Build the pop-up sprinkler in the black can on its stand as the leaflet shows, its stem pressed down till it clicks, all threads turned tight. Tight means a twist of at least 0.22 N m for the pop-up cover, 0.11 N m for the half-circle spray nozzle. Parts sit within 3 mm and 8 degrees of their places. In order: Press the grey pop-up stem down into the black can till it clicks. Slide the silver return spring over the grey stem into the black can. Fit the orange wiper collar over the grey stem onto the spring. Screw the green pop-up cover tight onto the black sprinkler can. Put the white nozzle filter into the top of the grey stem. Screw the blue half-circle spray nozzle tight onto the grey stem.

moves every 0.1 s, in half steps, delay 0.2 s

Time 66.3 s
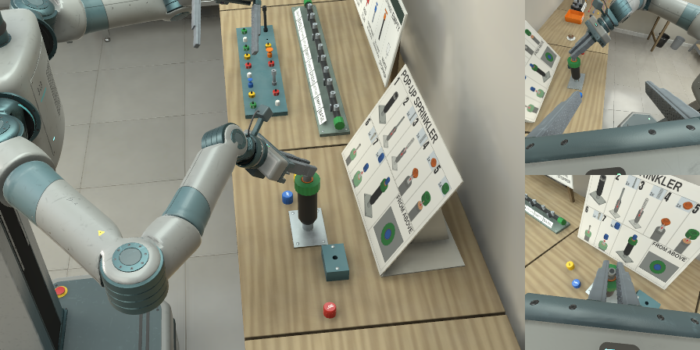C542 R510767547563565542556500417015e432725441 L465727609497558419407469481128e422746707

hold
R497502500499500502515
hold
R499500502
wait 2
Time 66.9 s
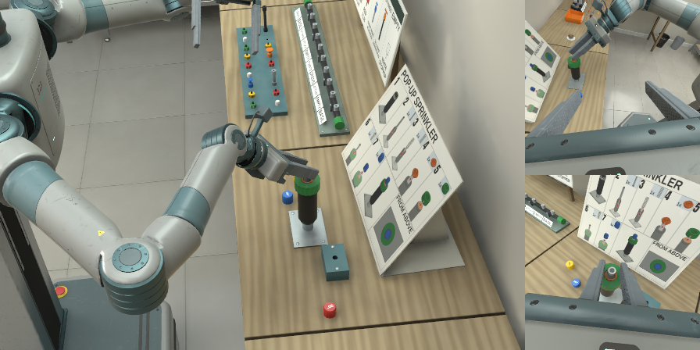C542 R510767547563565542556500417029e432726441 L465728609497558419407469481128e422746707

R497496500
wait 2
R497484500494496501505
R496472502489494502510
R495464504478488503500e525452524
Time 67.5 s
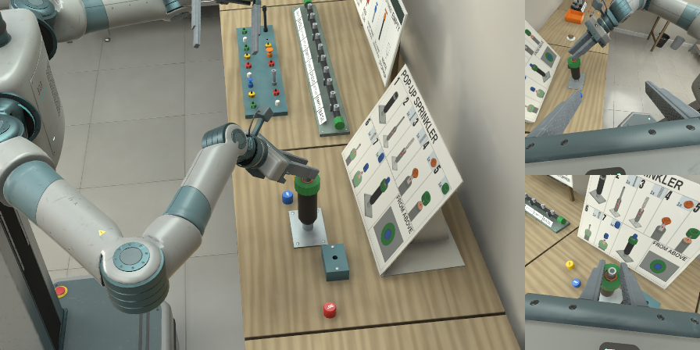C542 R510767547563566542556500417029e432725441 L465727609497558419407469482128e422746707

R490466510468484506505
R488474516461478508500
R485482523459476511505
R483490529459474514500
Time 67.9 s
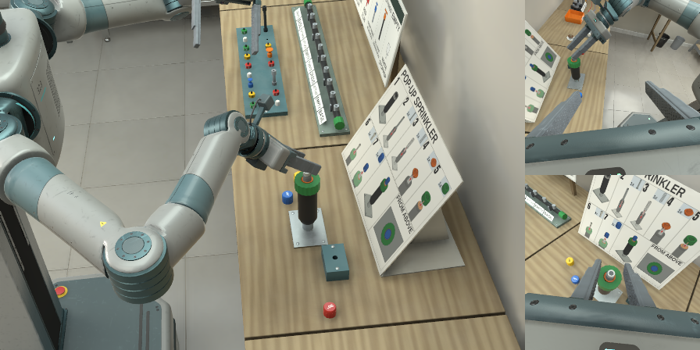C542 R510763547559570539560493420044e435719444 L465727609497558419407469481128e422746707

R480498533461474515505
R477510537463472515500
R476518542465470516500
R476530545467470517500
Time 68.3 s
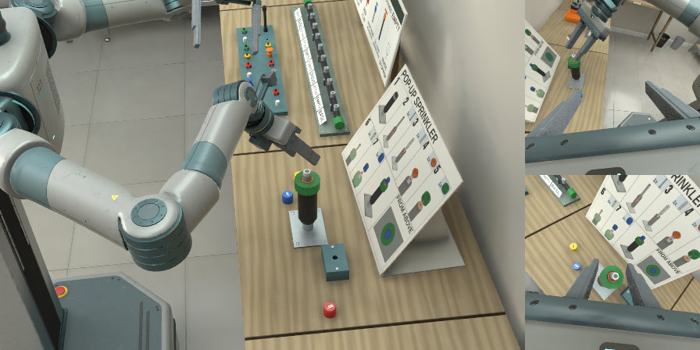C542 R508761552549582529572481433055e443711453 L465728609497558419407469481128e422746707

R475540546468468519500e546482585
R476550547470468520500
R476560545471468521500
R476572542473468522500
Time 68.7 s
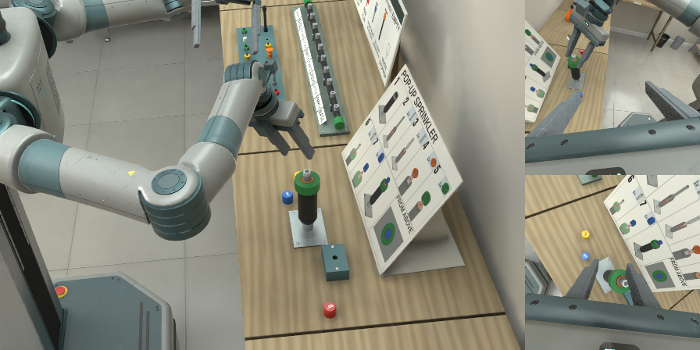C542 R504765559537591520584477450055e450707466 L465728609497558419407469481128e422746707

R477584537475466523500
R477596533479466524500
R481604528481466525500
R481612521483466525500
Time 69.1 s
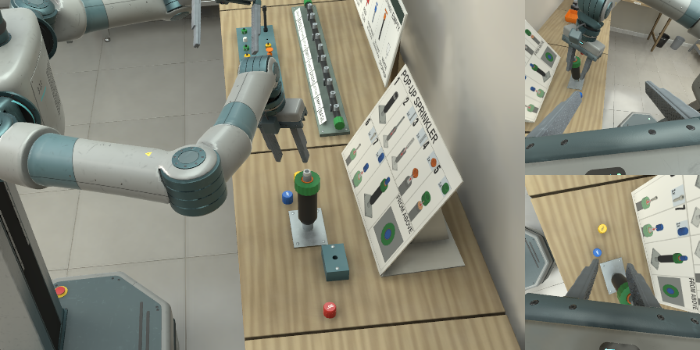C542 R501777566522597510594482470055e457708479 L465727609497558419407469481128e422746707

R485610513486468522500
R488594506491476518500
R492570504495482514500
R496540499
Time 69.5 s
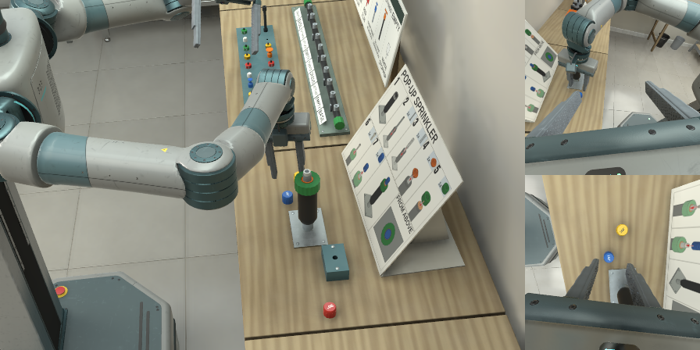C542 R498794570506600502599494490055e461717490 L465728609497558419407469481128e422746707

R496518499
hold
hold
hold
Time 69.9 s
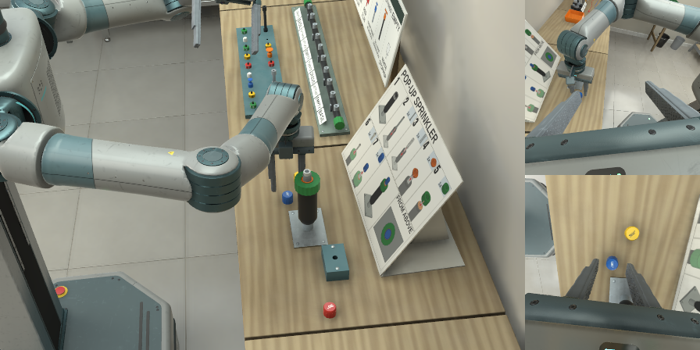C542 R497804571500600500600500498055e462723494 L465728609497558418407469482128e422746707

R498516496500500500490
R498534496498500499486
R498548496
R500546497
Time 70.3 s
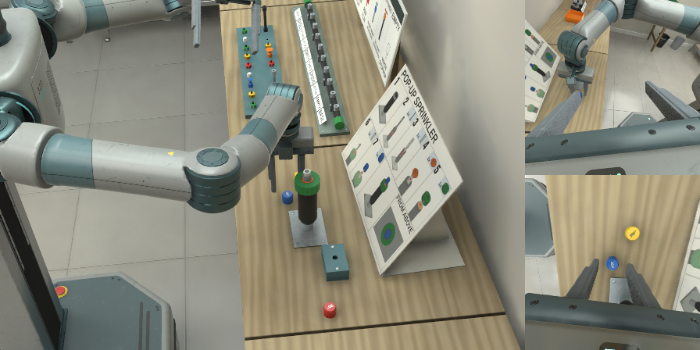C542 R497804571500600500600500498044e462723494 L465728609497558418407469482128e422746707

R498532499500500500500
hold
hold
hold
